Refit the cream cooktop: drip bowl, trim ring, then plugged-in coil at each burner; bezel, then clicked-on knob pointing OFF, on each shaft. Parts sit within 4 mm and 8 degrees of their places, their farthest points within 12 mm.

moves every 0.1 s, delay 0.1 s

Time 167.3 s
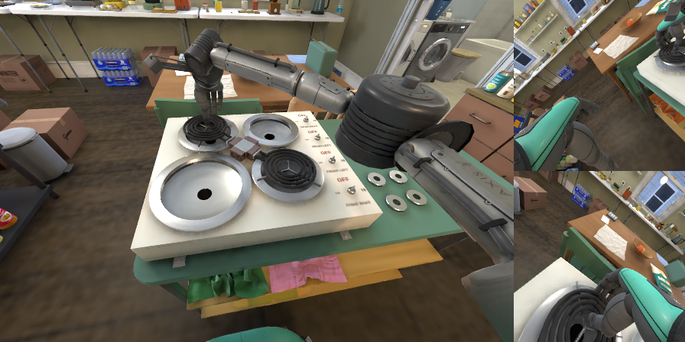C546 R464575378497600500476499597038t514520624i521574625m504573625r488569621l472569609e541531304 L387542313500600499518499402096t515512623i521394624m504394625r487393622l472396602e372532216 E490533

hold
hold
R503499498
R506499495
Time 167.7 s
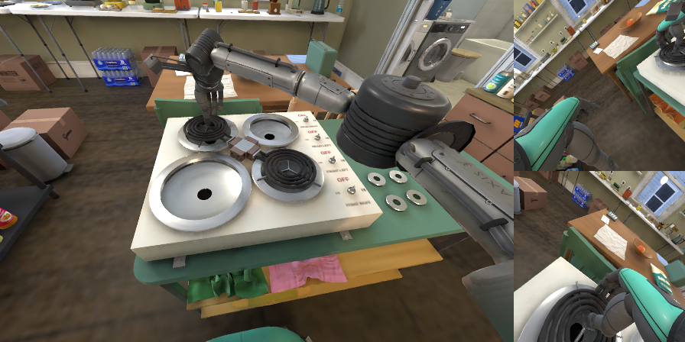C546 R464575378497600500476499597038t514520624i521574625m504573625r488569621l472569609e541531304 L387542313500600499518499402096t515512623i521394624m504394625r487393622l472396602e372532216 E490533

R508499494500500499500e511496501
R508499494499500499500r501495499e510495501
R509498493
R510499492499501499500t502537486i499474493m500485496
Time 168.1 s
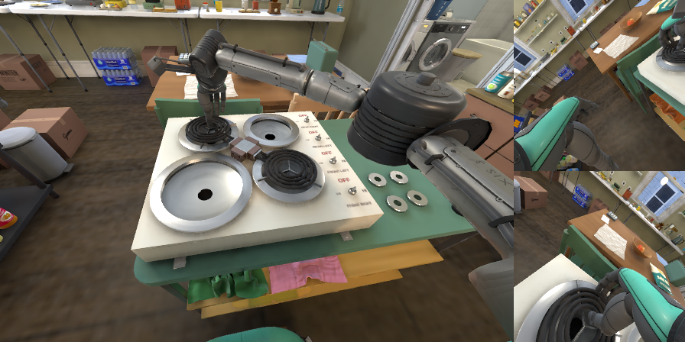C546 R467575376498600500476499597038t515523624i521576626m504575626r488570621l472569609e546530304 L387543313500600499518499402096t515512623i521394624m504394625r487393622l472396602e373532216 E490533

R509499493t504537485i499474493m500484496r499495499
R507499495
R502499499
R497499502
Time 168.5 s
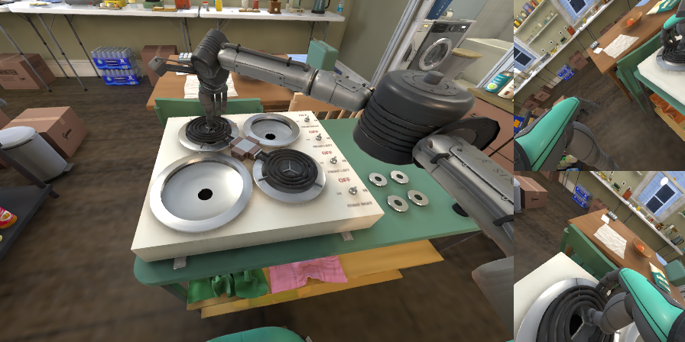C546 R468575375498600501476499597038t518526624i521579626m504578627r487571622l472569609e548530304 L387543313500600499518499402096t515512623i521394624m504394625r487393622l472396602e373532216 E490533

R495499503
R495498504
Ri500476494m500486496
hold
